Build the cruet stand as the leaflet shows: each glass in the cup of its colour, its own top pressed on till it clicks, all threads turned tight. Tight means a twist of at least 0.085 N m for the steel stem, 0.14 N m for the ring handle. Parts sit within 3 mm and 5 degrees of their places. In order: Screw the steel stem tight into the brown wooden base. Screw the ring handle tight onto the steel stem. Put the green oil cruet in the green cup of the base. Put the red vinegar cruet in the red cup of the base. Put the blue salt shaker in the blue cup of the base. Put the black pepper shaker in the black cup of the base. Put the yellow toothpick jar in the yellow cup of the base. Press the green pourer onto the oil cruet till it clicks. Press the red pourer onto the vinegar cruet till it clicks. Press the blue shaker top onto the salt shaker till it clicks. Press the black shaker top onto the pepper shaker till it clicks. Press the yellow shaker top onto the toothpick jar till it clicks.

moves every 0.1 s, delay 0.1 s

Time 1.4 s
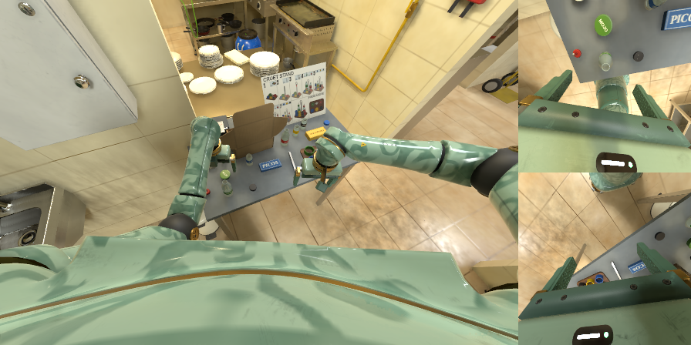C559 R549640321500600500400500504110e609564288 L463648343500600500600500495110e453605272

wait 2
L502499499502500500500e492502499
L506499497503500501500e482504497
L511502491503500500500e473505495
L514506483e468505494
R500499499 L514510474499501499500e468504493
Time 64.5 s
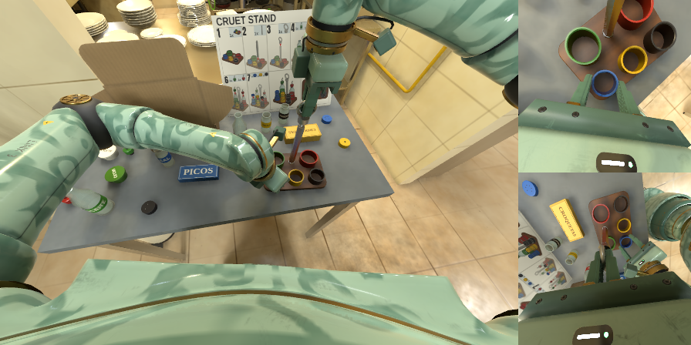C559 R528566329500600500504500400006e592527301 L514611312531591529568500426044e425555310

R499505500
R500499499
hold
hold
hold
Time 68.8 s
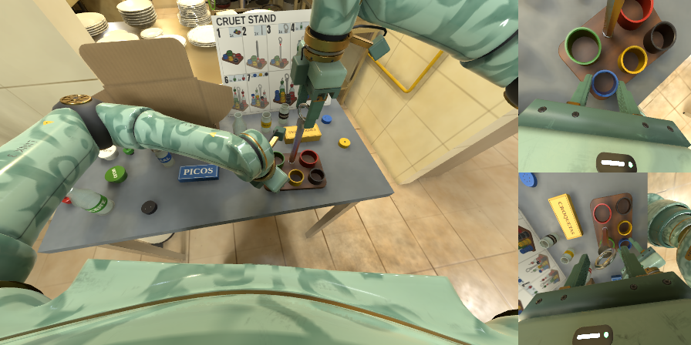C559 R528569330500600500533500405057e593527301 L514611312531591529568500426044e425555310

R500499499500449500500
R500499499501449500500
R500500500501449500500
R500499500500450500500
R499499499500450500500
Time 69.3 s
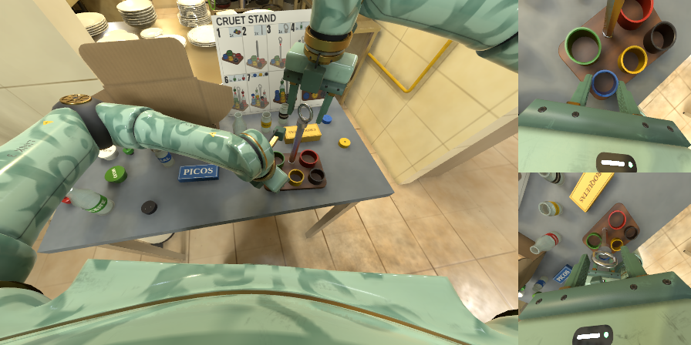C559 R528569330500600500597500474057e593521300 L514611312531591529568500426044e425555310

R499499499500449500483
R500499499501448500500
R500499500501452500460
R500499500500470500500
R500500499500491500500
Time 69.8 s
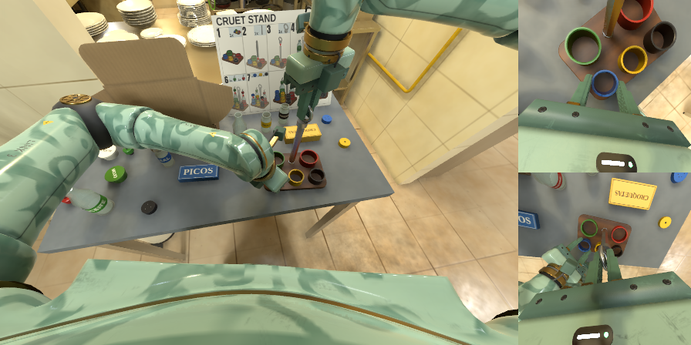C559 R527569330500600500583500556007e593517299 L514611312531591529568500426044e425555310

R500500499500519500500
R500500499500541500500
R500500499499550500500
R500500499499551501500
R500500499500551500500
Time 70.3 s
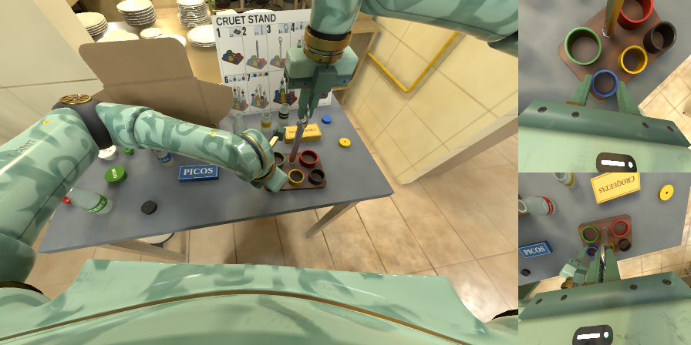C559 R528569329500600500600500490006e593520300 L514611312531591529568500426044e425555310

R500500499500552500500e499513503
R500500500499552500500
R500500500499551500500
R500500499500551500500
R500500499500551500500
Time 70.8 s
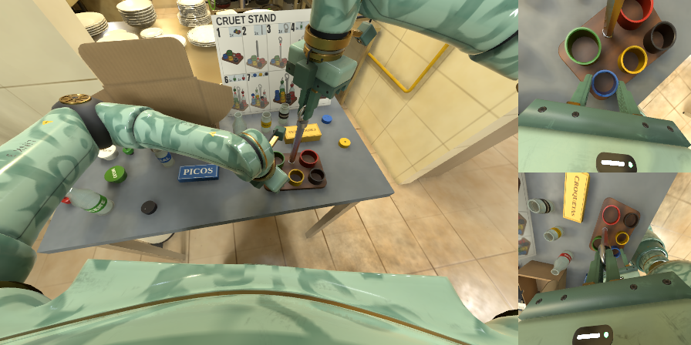C559 R528569329500600500547500412006e593525301 L514611312531591529568500426044e425555310

R500500499499551501500
R500500499500551501500
R500500500500551500500
R500500500499551500500
R500500499500551500500
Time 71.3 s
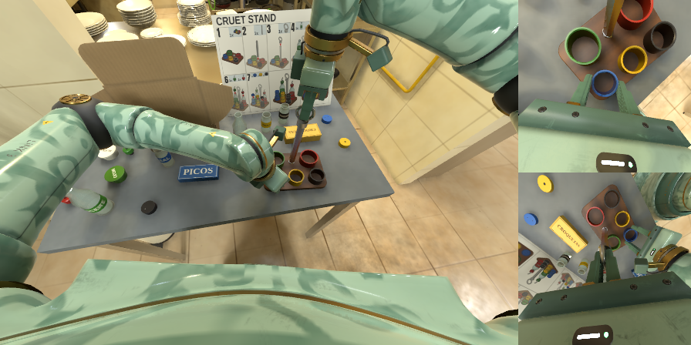C559 R528569329500600500453500412006e592531302 L514611312531591529568500426044e425555310

R500500499500548500500
R500500499500530500500
hold
hold
R500500500
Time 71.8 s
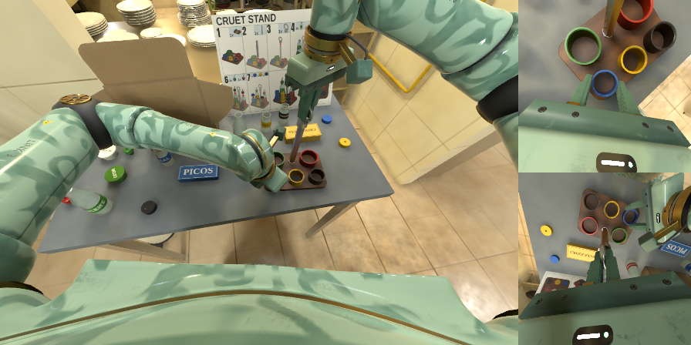C559 R528569329500600500418500442006e591534302 L514611312531591529568500426044e425555310

R500500500500500500524
R500500500500501500500
R500500499500498500540
R500500499500480500526e501500499
R500499499500460500500
R500499500500450500500
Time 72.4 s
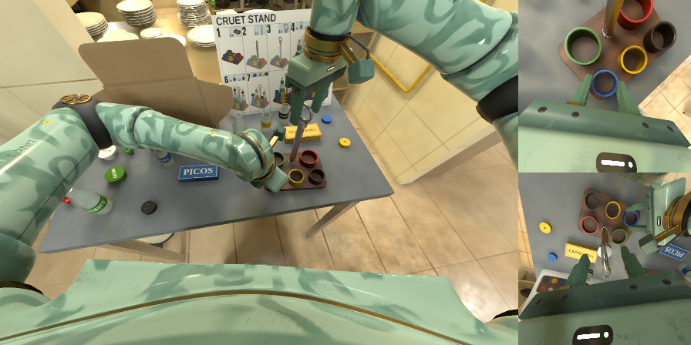C559 R528569329500600500426500433056e591534302 L514611312531591529568500426044e425555310

R500499500500448500500
R500499500500449501500
R500499499501449501500
R500499499501449500500
R500499499501449500500
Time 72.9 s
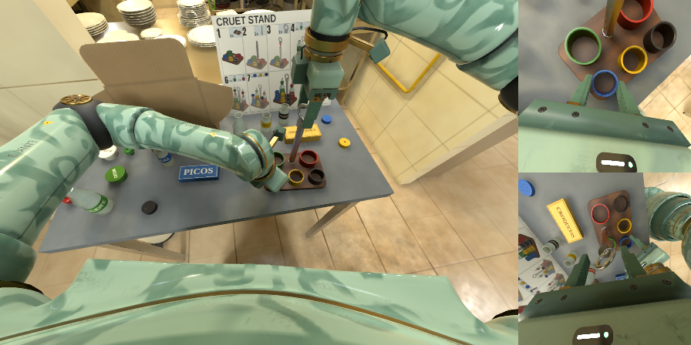C559 R528569330500600500523500403056e593527301 L514611312531591529568500426044e425555310

R500500500500449500500
R500500500500449500500
R499499499501449500500
R500499499501449500500
R500499499500449500500
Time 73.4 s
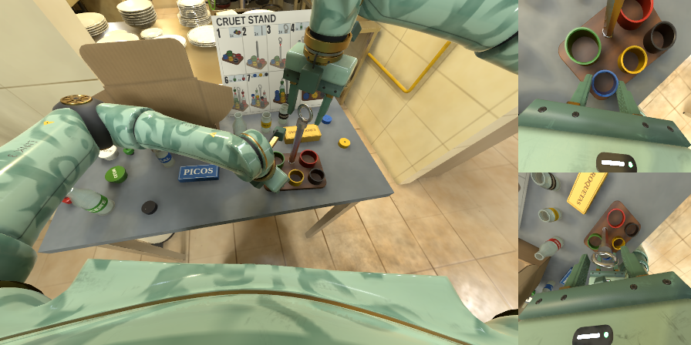C559 R528569330500600500594500465056e593521300 L514611312531591529568500426044e425555310

R500499500500449500483
R500499500501449500500
R500499499501452500460
R500499499500470500460
R500499500500492500500
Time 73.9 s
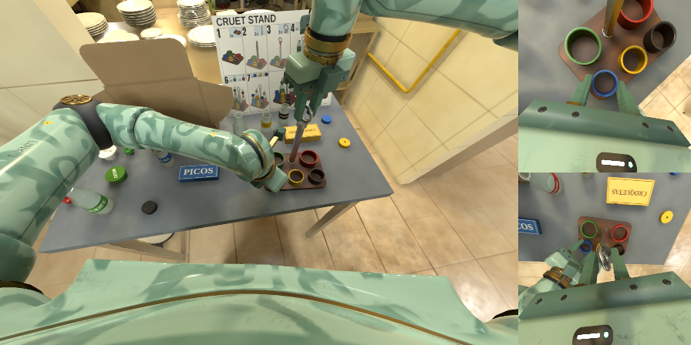C559 R528569329500600500585500553007e593516299 L514611312531591529568500426044e425555310

R500499500500519500500e500508502
R500500499500541500500
R500500499500550500500
R500500499500551500500
R500500500500551500500
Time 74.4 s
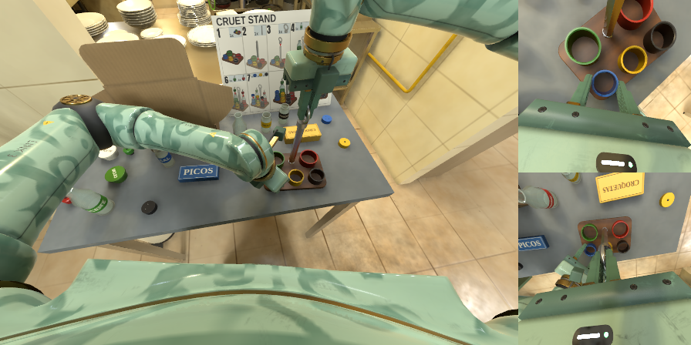C559 R528569329500600500600500509006e593520300 L514611312531591529568500426044e425555310

R500500500500551500500
R500500499500551501500
R500500499500551501500
R500500499499551500500
R500500499499552500500
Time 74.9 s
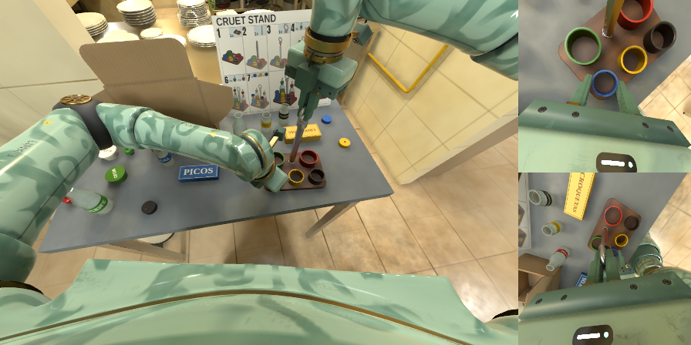C559 R528569330500600501563501423006e593525301 L514611312531591529568500426044e425555310

R500500499499552500500
R500500499499551501500
R500500499500551501500
R500500500500551500500
R500500500500551500500
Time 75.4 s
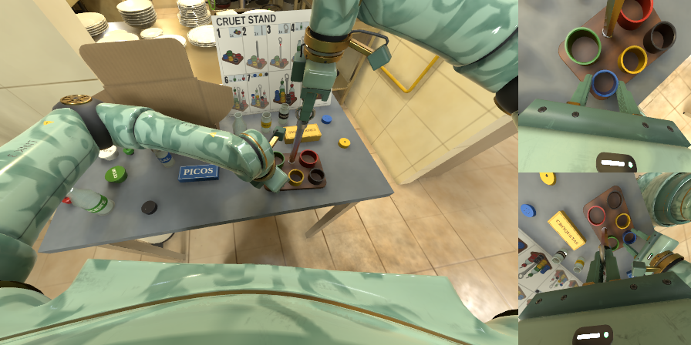C559 R528569329500600500471500404006e592530302 L514611312531591529568500426044e425555310

R500500499500547500524
R500500499500531500500
R500500500500509501540
R500499499500481501526
R500499499500458500500e502493499
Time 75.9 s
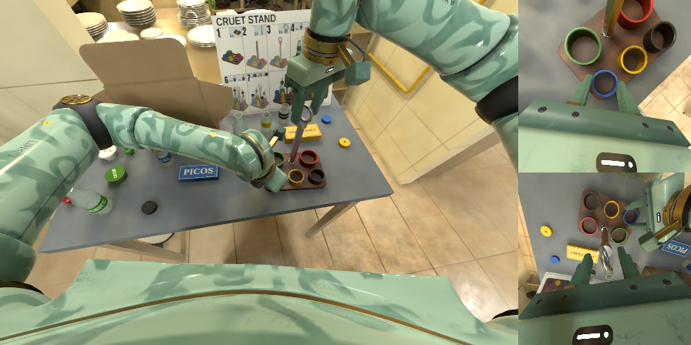C559 R528569330500600500421500439056e592534302 L514611312531591529568500426044e425555310

R500499500501449500500
R500500500501449500500
R500499499500449500500
R500499499500449500500
R500499500501449500500
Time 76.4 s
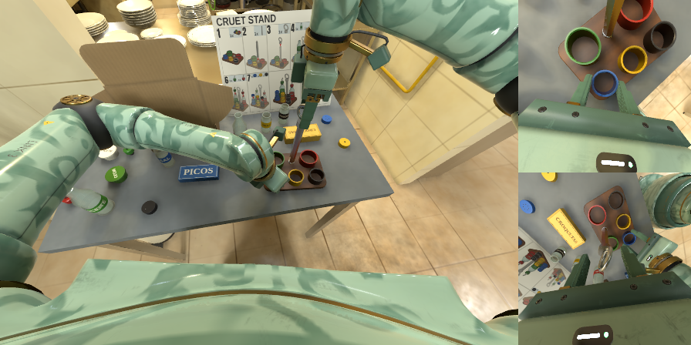C559 R528569330500600500494500400056e592529301 L514611312531591529568500426044e425555310

R500499500501449500500
R500500499500449500500
R500500499500449500500
R500499499501449500500
R500499499501449500500
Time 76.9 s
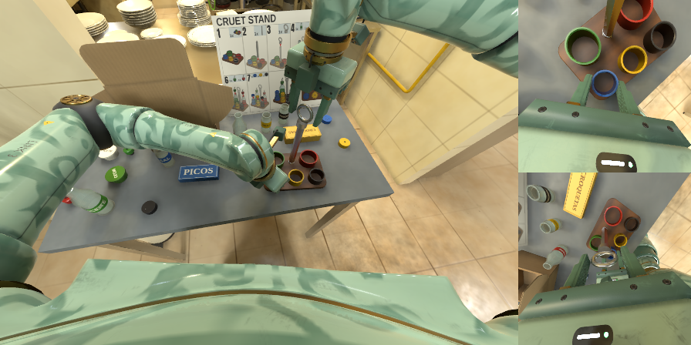C559 R528570330500600499585500448056e593522300 L514611312531591529568500426044e425555310

R500499500500449500500
R500499500500450500483
R499499500501449500500
R500499499501452500460
R500500499500470500460
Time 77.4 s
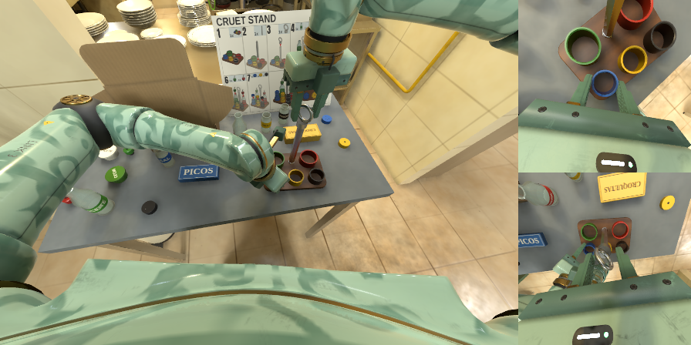C559 R528569330500600500595500533039e593517299 L514611312531591529568500426044e425555310

R500499500500492500500
R500499500500519500500
R500499500500541500500e501510502
R500500499500550500500
R500500499500551500500
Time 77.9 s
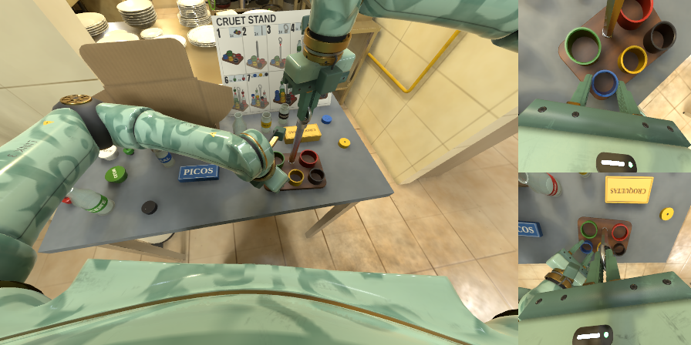C559 R528569330500600500596500528006e593518300 L514611312531591529568500426044e425555310

R500500499500551500500
R500500500500551501500
R500500500500551501500
R500500499499551500500
R500500499499551500500
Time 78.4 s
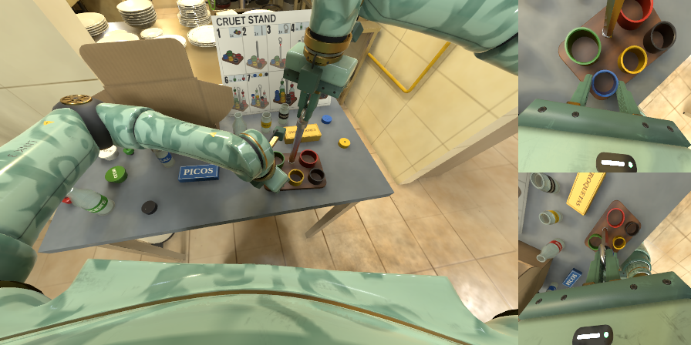C559 R528569330500600500577500436006e593523300 L514611312531591529568500426044e425555310

R500500499499551500500
R500500499500551500500
R500500499500551501500
R500500500500552501500e498516502
R500500500499552500500
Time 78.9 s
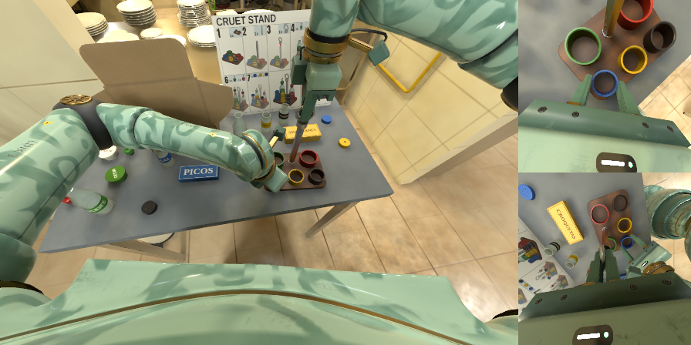C559 R528569330500600500480500402006e592531302 L514611312531591529568500426044e425555310

R500500499499551500500
R500500499500547500500
R500500499500529500500
R500500499500510500500
hold
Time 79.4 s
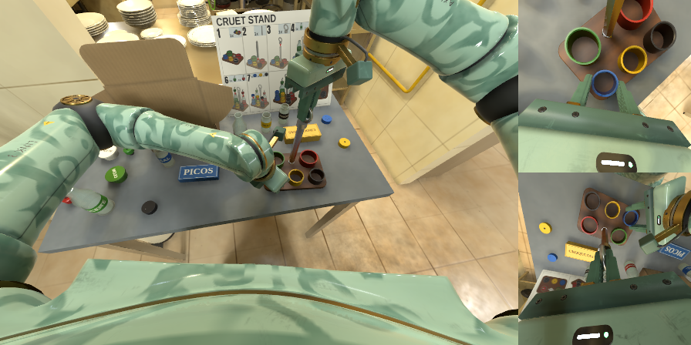C559 R527570330500600500419500441006e591535302 L514611312531591529568500426044e425555310

hold
R500500499500501500524
R500500499500499500540
R500500500500480500535
R500499500500459500500
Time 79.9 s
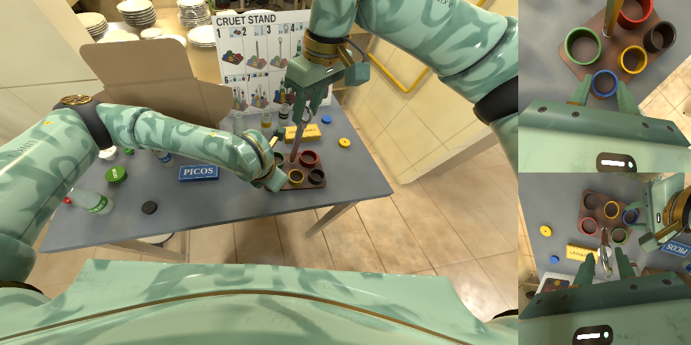C559 R527570329500600500419500442046e591535302 L514611312531591529568500426044e425555310

R500499499500450500500
R500499499500449500500
R500499499500449501500
R500499500501449501500
R500499500501450500500
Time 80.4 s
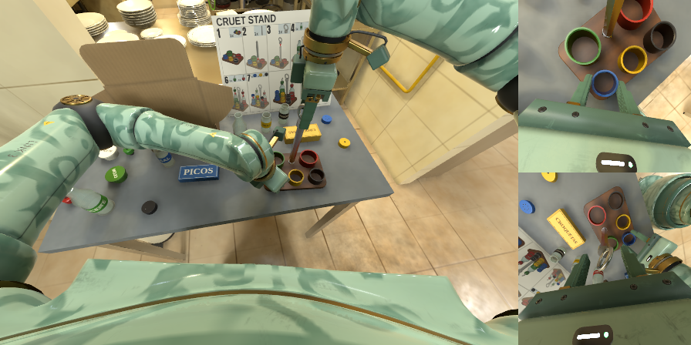C559 R528570330500600500504500400056e593528301 L514611312531591529568500426044e425555310

R500499499500450500500
R500499499500449500500
R500499500501449500500
R500499500501449500500
R500499499501449500500
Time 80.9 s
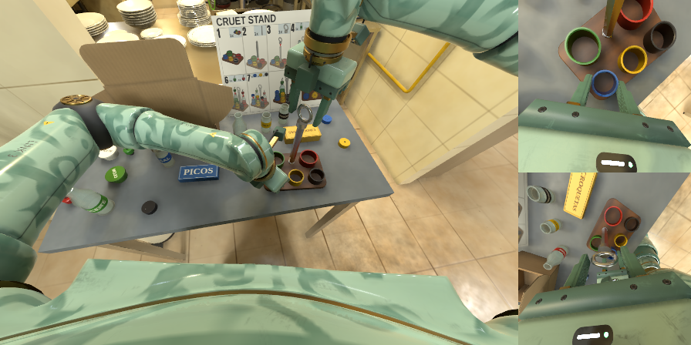C559 R528570330500600500585500448056e593521300 L514611312531591529568500426044e425555310

R500500499500449500500
R500500500500449500483e500495499
R499499500501449500500
R500499499501452500460
R500499499500470500460
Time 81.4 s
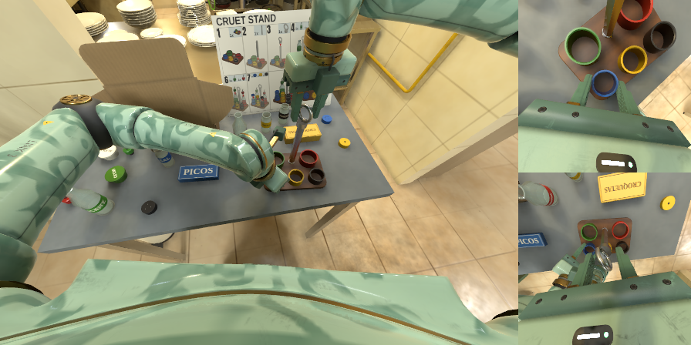C559 R527569330500600500591500541024e593517299 L514611312531591529568500426044e425555310

R500499499500492500500
R500499500500519500500
R500499500500541500500
R500499500500550500500
R500500499500551500500
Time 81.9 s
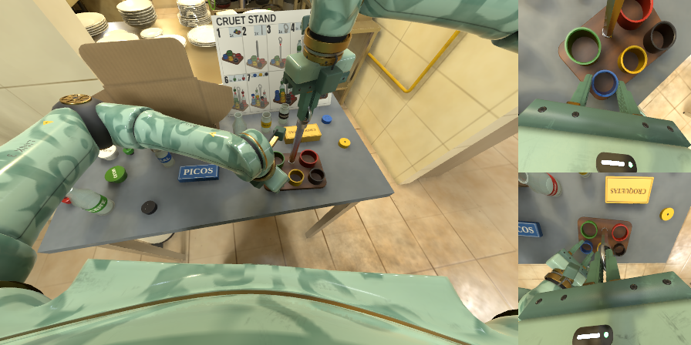C559 R528569329500600500596500528006e593518299 L514611312531591529568500426044e425555310

R500500499500552500500
R500500499500551501500
R500500500500551501500
R500500499499551500500
R500500499499551500500e498514503
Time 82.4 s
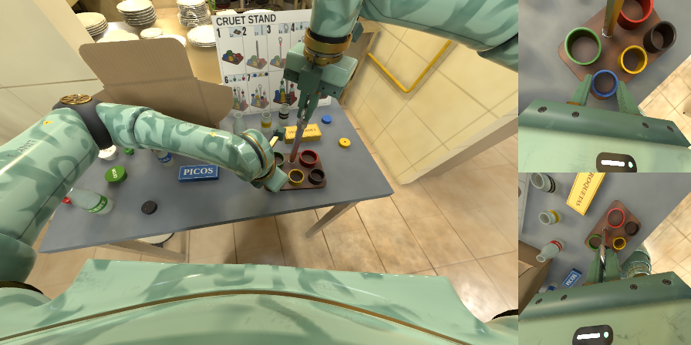C559 R528569330500600500570500429006e593523301 L514611312531591529568500426044e425555310

R500500499499551500500
R500500499500551500500
R500500499500551501500
R500500500500552501500
R500500500499551500500
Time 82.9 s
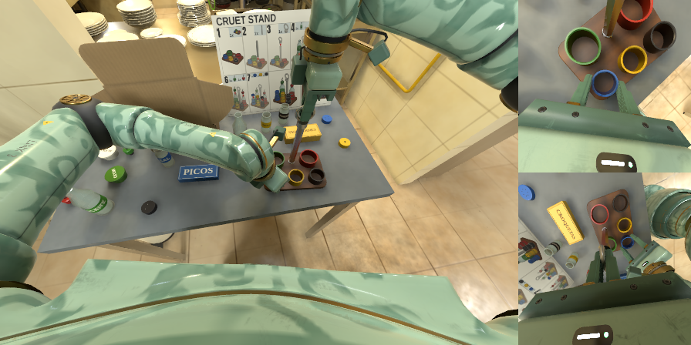C559 R528569329500600500490500401006e592529301 L514611312531591529568500426044e425555310

R500500499499551500500
R500500499500548500524
R500500499500531500500
R500500499500508500535
R500499499500481500500
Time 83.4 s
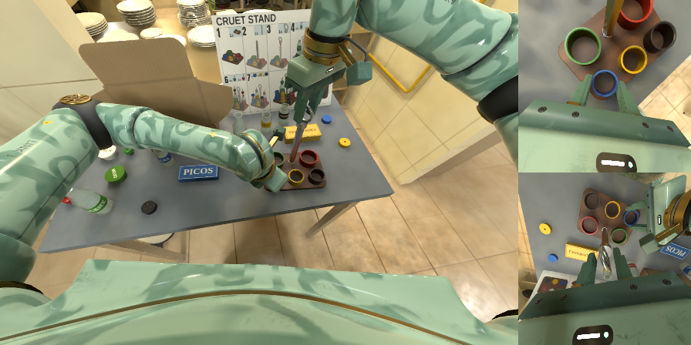C559 R528570329500600500418500442030e591534302 L514611312531591529568500426044e425555310

R500499499500459500500
R500500500500450500500
R500499500500449500500
R500499499500449500500
R500499499500449501500
